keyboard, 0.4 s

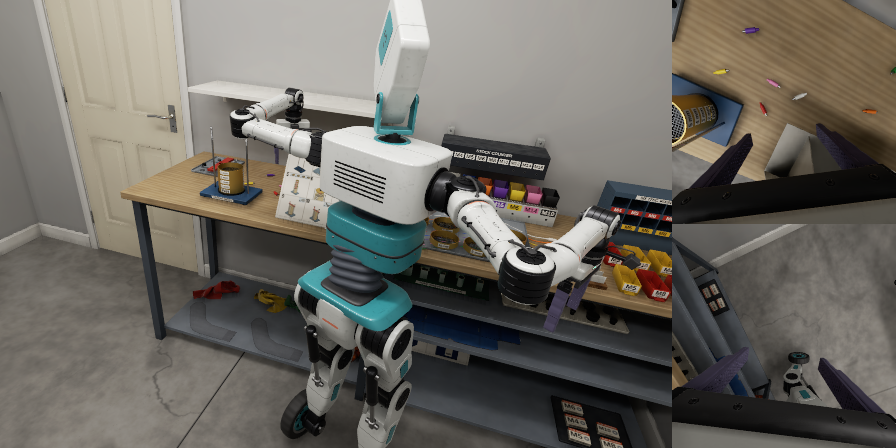R 609 637 810, 0 100 0, -75 0 -66, 128. L -143 579 1661, 0 100 -1, 96 1 28, 117. Base. Camera 750, 3 46 89, 100 -7 0

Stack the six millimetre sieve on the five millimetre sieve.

L> d107 r38 s3 e4
